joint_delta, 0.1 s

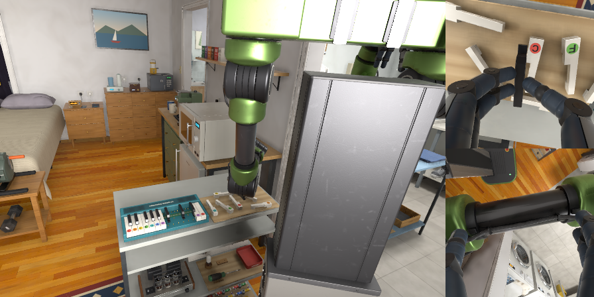R joints -5 77 128 -3 115 2, 274 -200 1611, 0 0 -100, 100 0 0, 126, tips 0 -75 146, 12 74 147, -12 74 147. L joints -7 8 86 -32 -113 -53, 507 223 955, 14 0 -99, -58 81 -8, 7, tips 0 12 144, 12 -13 146, -12 -12 146. Torso joints 815. Base. Camera -619 192 1641, 92 12 -38, 15 -99 6

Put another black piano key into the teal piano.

R500499499500502500500 L554457563469515418493t500493497i500506497m500507497 B500500500
